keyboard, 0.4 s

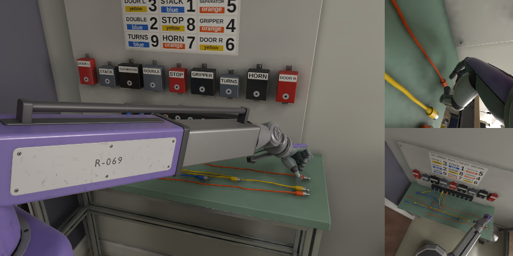R 339 551 823, 55 80 -24, 39 0 92, 7, tips 17 29 104, 18 66 105, 6 36 87, -9 31 78, -18 32 70. Base. Camera 1367, 0 42 91, 100 1 0

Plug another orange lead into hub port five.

> f15
